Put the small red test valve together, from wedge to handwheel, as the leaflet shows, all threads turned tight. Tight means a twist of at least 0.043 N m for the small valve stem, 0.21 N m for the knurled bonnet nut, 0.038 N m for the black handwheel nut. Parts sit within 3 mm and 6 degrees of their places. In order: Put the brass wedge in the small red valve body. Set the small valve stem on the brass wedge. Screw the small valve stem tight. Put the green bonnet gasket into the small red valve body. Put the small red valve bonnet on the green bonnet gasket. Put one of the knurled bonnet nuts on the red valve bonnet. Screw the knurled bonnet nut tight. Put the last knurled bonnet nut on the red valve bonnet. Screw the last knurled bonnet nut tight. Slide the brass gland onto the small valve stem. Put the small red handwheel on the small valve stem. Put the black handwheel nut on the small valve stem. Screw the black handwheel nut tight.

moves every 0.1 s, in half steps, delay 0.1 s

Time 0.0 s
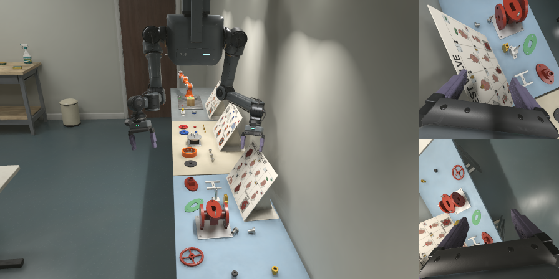C524 R429665593516595475404521517094e432628687 L565687639488589457410509543094e532635738

hold
B501496501
B502485505
B503470509
B505457513
B507448516
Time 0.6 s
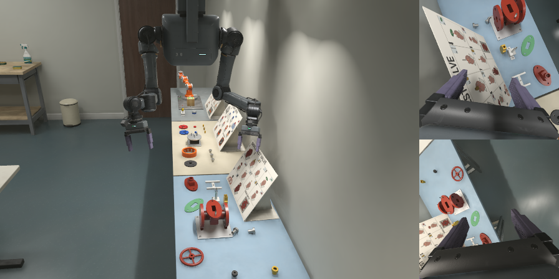C524 R423665590517595475403521515094e426628684 L558687638489589457409509542094e526635737

B508444518
B508444518
B507448517
B506456514
B504467510
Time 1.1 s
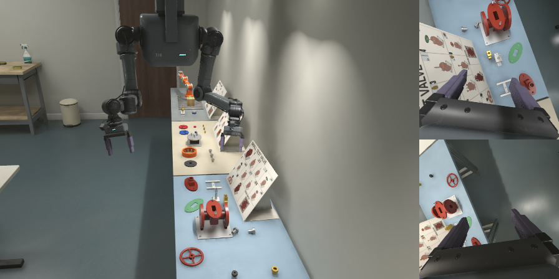C524 R403665578518595476403521508094e400628673 L535687635491589456407508535094e497635732

B502481506
B501494503
B500498505
B499496511
B498492519
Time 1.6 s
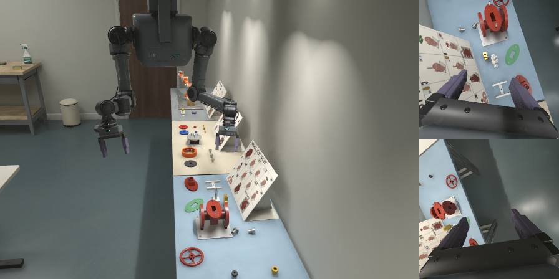C524 R400665575519595477402521506094e392628668 L531687635493589456406509533094e487635730

B498488526
B498484533
B498482539
B497479545
B497476551
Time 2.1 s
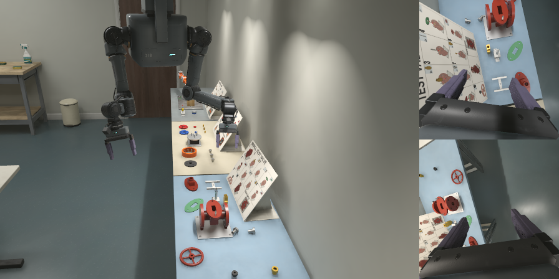C524 R411665570522595479402521494094e392628663 L533687647498589455403509521094e479635735

B497474557
B497472561
B497470565
B496469570
B496467573
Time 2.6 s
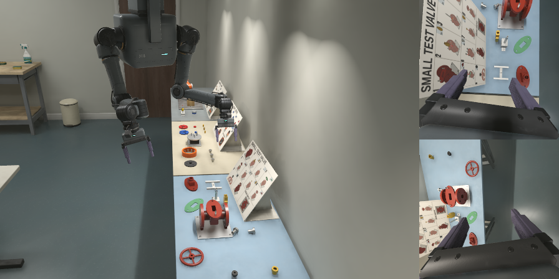C524 R432665566526595485406521471094e392628652 L533687668509589456400508498094e461635741

B497465576
B497464578
B496464580
B496463581
B497463582
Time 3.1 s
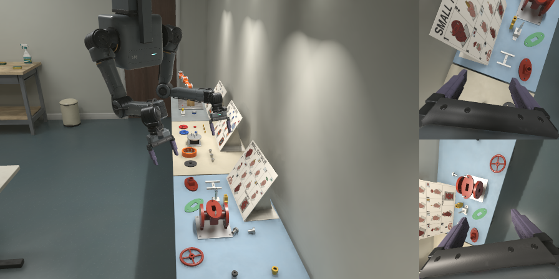C524 R461665567529595494419521445094e397628638 L526687696521589461406509468094e436635744

B497463582
B496463581
B496464580
B496464578
B497465575
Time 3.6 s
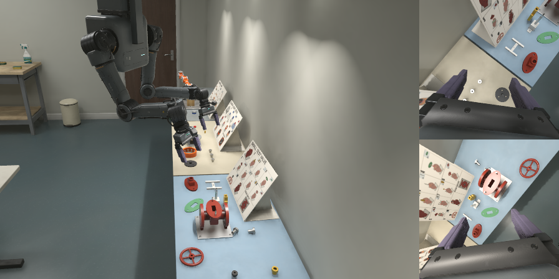C524 R489665578529596503441521422094e406628625 L511687720532589469420508440094e410635738

B497467572
B497469569
B496471565
B497473560
B497475555
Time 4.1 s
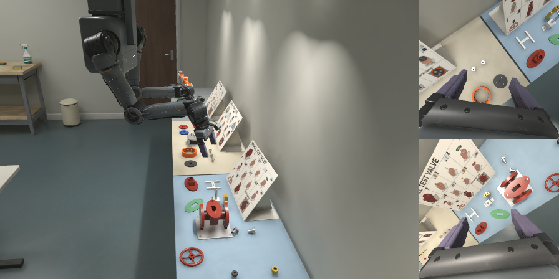C524 R509665594528595511464521409094e417628617 L492687737540589479439508421094e390635726

B497477550
B497480544
B498483538
B498486531
B498489525
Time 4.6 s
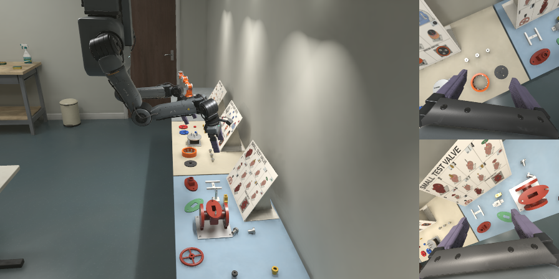C524 R519665607525595515480521404094e425628613 L478687744543589486454509412094e379635716

B499492518
B499495511
hold
hold
hold
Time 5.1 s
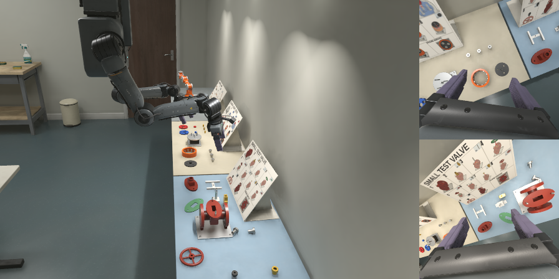C524 R522665610525595517485521403094e428628612 L474687746543589488458509410094e375635712

hold
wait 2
L500500504502502499500
L495500510504506499500
L492500518508510499500
L490498525512512498500e491502510
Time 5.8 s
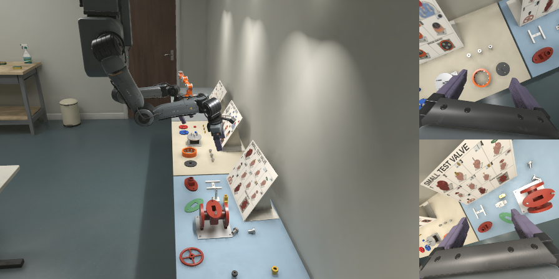C524 R522665610525595517485521403094e428628612 L473687747543589489456510411094e375635713

L486498531515516499500e488500509
L482498537518522497500e487500516
L481496546522526496500e481502524
L477494551525528497500e480502527
L476490556527532498500e479500529
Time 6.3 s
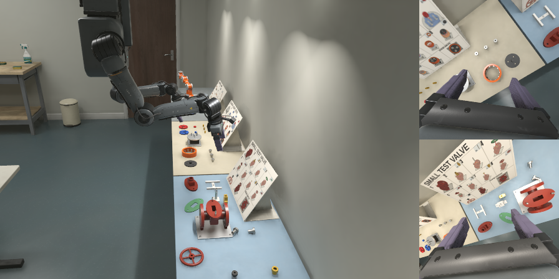C524 R522665610525595517485521403094e428628612 L469686757544590495441525423094e371635717

L475488559532536499500e477498530
L471486566534540500500e474498533
L470482569537544501500e474496538
L471476571539548502500e471494541
L469472571543550505500e469494544
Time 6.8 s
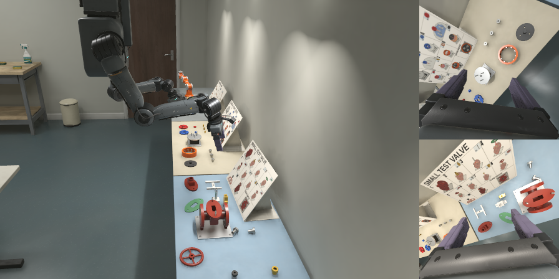C524 R522665610525595517485521403094e428628612 L462682774545589507420544460094e365635726

L469468571545554507500e469492544
L469462571546556508500e467488544
L472456573548558510500e469484548
L473452570552562513500e470482550
L475450565552564515500e470480550
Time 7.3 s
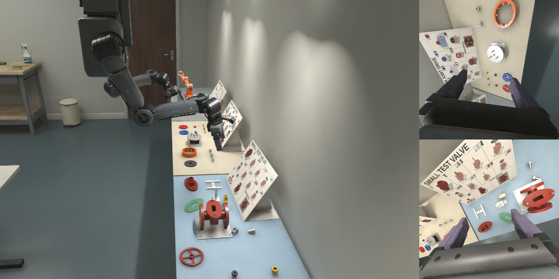C524 R522665610525595517485521403094e428628612 L454672794547586521413541527094e356632739

L479444563554566518500e470476552
L482440560555568520500e473474553
L484438555555568522500e472472551
L488436547556568524500e472470551
L492434541557570526500e474466550
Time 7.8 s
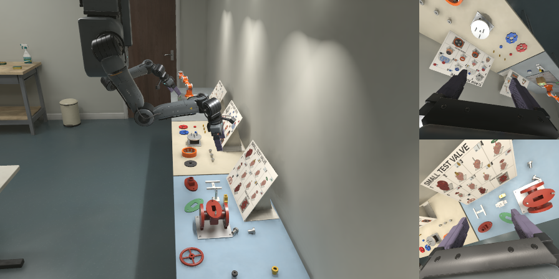C524 R522665610525595517485521403094e428628612 L448657811551579534448497585094e348625754

L495434538557570528500e478466549
L499434530558568529500e480464548
L502434523558568529500e482462548
L506436517558568529500e485460546
L507438514556566530500e487460545
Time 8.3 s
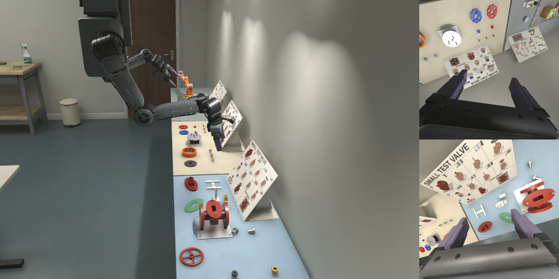C524 R522665610525595517485521403094e428628612 L447638820556573541517442580094e342615768

L509440507556564530500e490460542
L513444501554562531500e492460541
L514448497552560530500e497460537
L514450493551558528500e497462533
L515454490549556529500e500466534
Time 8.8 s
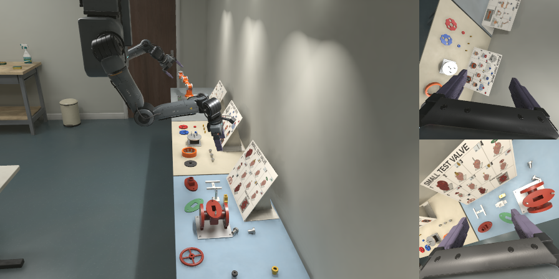C524 R522665610525595517485521403094e428628612 L450622822561567542569429515094e339603780

L516460485547552527500e501464532
L516464485543550524500e500464528
L513468484541548523500
L513470484538544522500
L513474482535540519500
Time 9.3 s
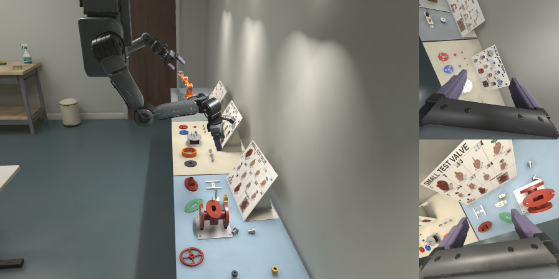C524 R522665610525595517485521403094e428628612 L454611818565565539574456449094e340593788

L511480483532536516500
L511482483529532515500
L510484486525526514500e505472519
L508488486519522512500
L507490489516520509500
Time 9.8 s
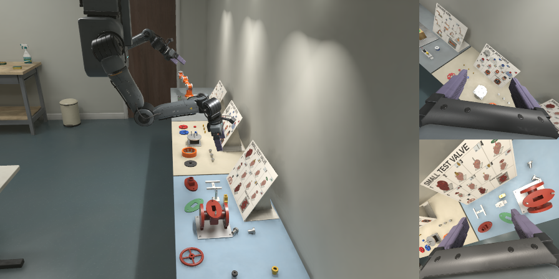C524 R522665610525595517485521403094e428628612 L457605813567564537557487419094e341587793

L505492492513516506500
L502494495510510505500
L501498497505506502500
hold
L500500500
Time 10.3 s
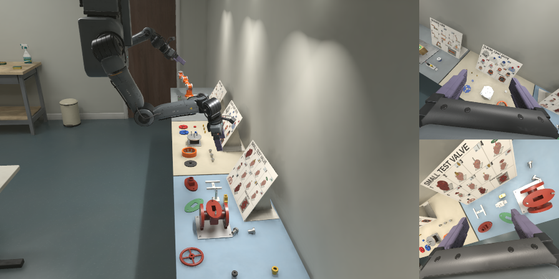C524 R522665610525595517485521403094e428628612 L458603811568564535546500411094e342585794

hold
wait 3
R500500496497496499500
R501498491492488496500
R504498488487482494500
R504498483485478493500
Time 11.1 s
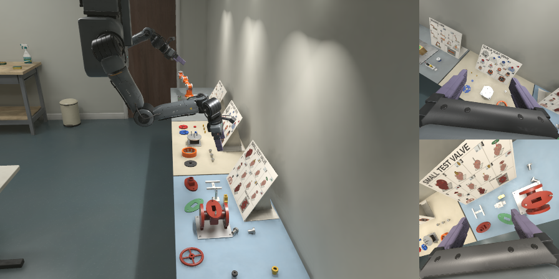C524 R522665609525596515489518402094e427628611 L458603811568564535545500411094e342585794

R506496481480474493500
R505496479476468492500e498502477
R506496476473460491500e497502475
R507494474469454492500e492504473
R505492474465450492500e490506467
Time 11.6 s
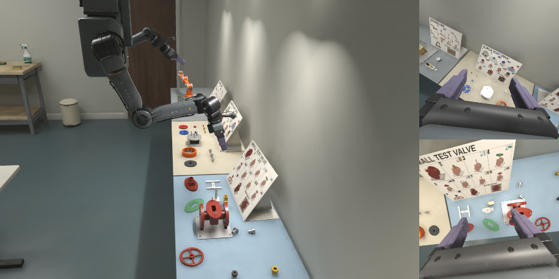C524 R524664604530595503519498402094e426629606 L458603811568564535545500411094e342585794

R507490474460444491500e487504466
R506494476457440495500e486504463
R505492479454436496500e485504461
R504492483452430497500e482502458
R503492486449426500500e481502454
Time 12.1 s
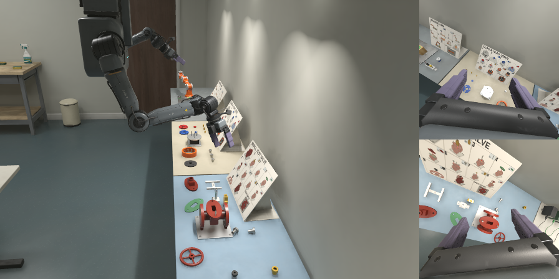C524 R525661597539591485565462435094e423630596 L458603811568564535545500411094e342585794

R506488487443422502500e485498450
R515474488439418502500e490492444
R526454488432412500500e495484436
R533436490423406501500e500476427
R529432498418404503500e502470425
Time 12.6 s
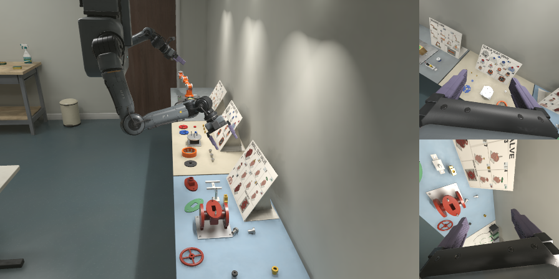C524 R529655594556578472583451526094e419628580 L458603811568564535545500411094e342585794

R524436506414406504500e502466425
R516446513410408506500e502462425
R509456518408410507500e502456426
R501466521407412507500e500452427
R491478522405416508500e497448430
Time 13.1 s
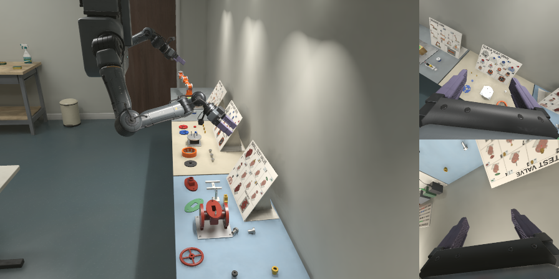C524 R534639596578558475520515597094e420618558 L458603811568564535545500411094e342585794

R481490524405418508500e497444435
R472502521407420509500e493438436
R461512517407422509500e490436440
R454522513410424510500e490434444
R447530507414426511500e489434449
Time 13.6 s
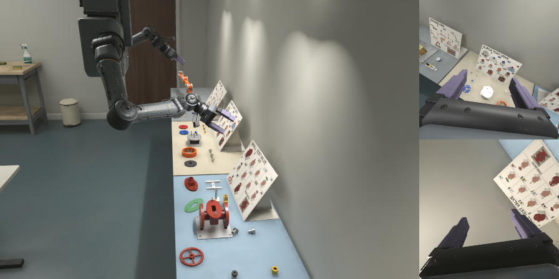C524 R528637601587550493455583534094e419601540 L458603811568564535545500411094e342585794

R440534499419428511500
R436538490425432511500
R442536477431438509500
R451534465439442508500
R455530459445446506500
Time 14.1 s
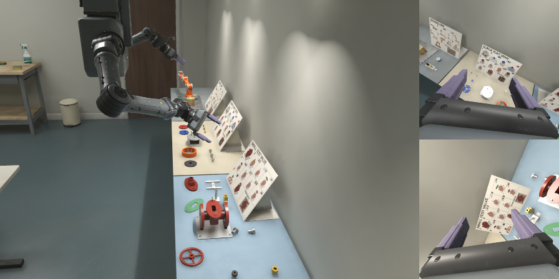C524 R512646600580559508457566438094e416583528 L458603811568564535545500411094e342585794

R457526454451452506500e489434476
R456526452455456506500
R459520453462460506500
R459518458466464506500
R464514460470468505500
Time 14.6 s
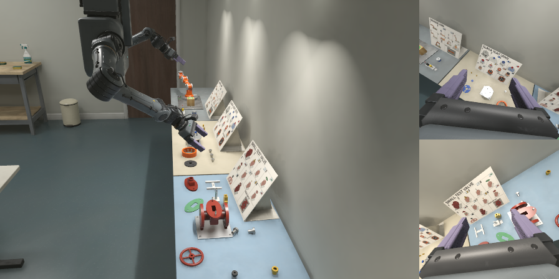C524 R499653587571569513492526404094e412566522 L458603811568564535545500411094e342585794

R467512463476474505500
R469510469481478505500
R476506475482482504500
R482506481486486503500
R486504486493490503500
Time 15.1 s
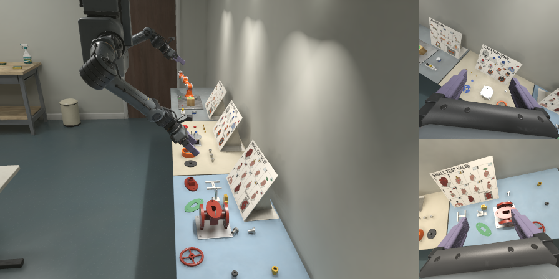C524 R490656578564575513516504401094e409556520 L458603811568564535545500411094e342585794

R493502492496494501500
hold
R500500500
hold
hold
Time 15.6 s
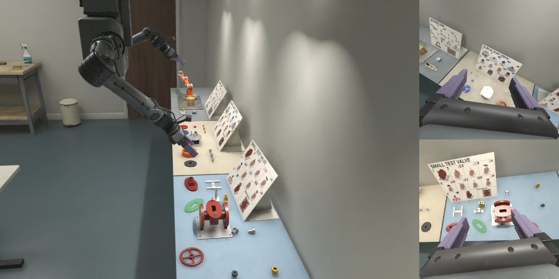C524 R489657576563577514522500402094e408554519 L458603811568564535545500411094e342585794

R500502500
R500506500 L500504500
R500514500e498516501 L500514500e501508504
R500526500e497528499 L500526500e501522504
R500534500e500536500 L500534500e503534501
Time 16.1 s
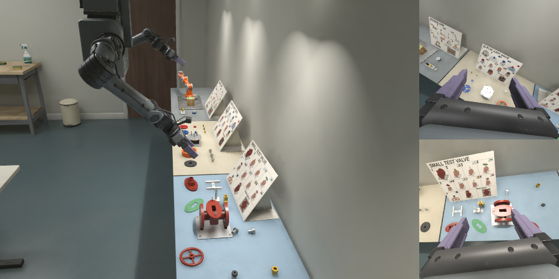C524 R489660576563577514521500402094e408556519 L458606811568564535546500411094e342586794

R500540500e500540500 L502540499e502540499
R500550500e503548501 L500550500e499548496
R500554500e503552501 L500554500e498550494
R498548501e500548500 L500548500e499546498
R503542501e500544500 L500544500e500544500
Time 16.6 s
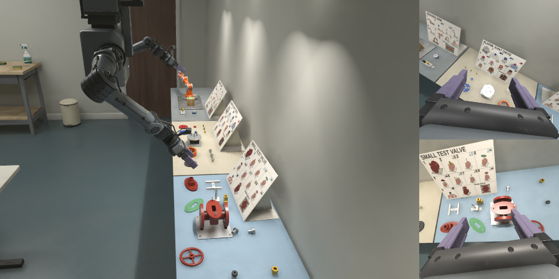C524 R488673576563577514521500402094e408568519 L458619811568564535546500411094e341598794

R502542499e500542500 L500544500e500542500
R497544499e500542500 L498544501e500542500
R499542498e500542500 L500542500e503542501
R500542500e500542500 L500542500e503544501
R500546500e500546500 L500546500e502544499
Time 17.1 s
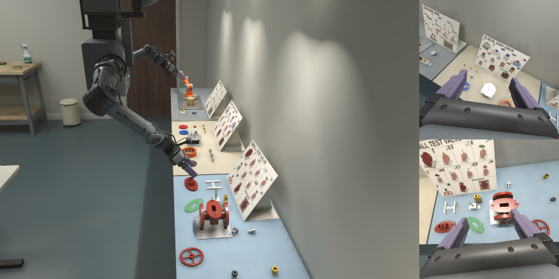C524 R489685576563577514521500402094e408580519 L458631811568564535546500411094e341610794

R500546500e500546500 L500544500e500544500
R500540500e500542500 L500542500e503542501
R500542500e500542500 L500542500e502544499
R500544500e500544500 L499544498e500544500
R500542500e500544500 L500542500e500542500
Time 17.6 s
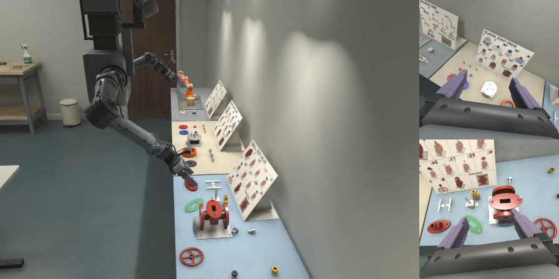C524 R489697576563577514521500402094e408593519 L458643811568564535546500411094e341622794

R500542500e500542500 L500542500e503542501
R500544500e500544500 L500544500e502544499
R498544501e500542500 L500542500e503542501
R502532499e497536499 L500534500e504538505
R500524500e497526499 L500524500e504528505
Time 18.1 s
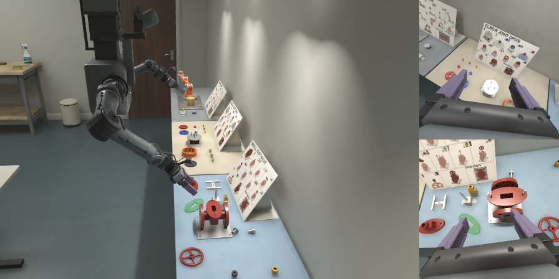C524 R488709576563577514521500402094e408605519 L458655811568564535546500411094e341635794

R503512501e498516501 L500514500e503516501
hold
hold
hold
hold
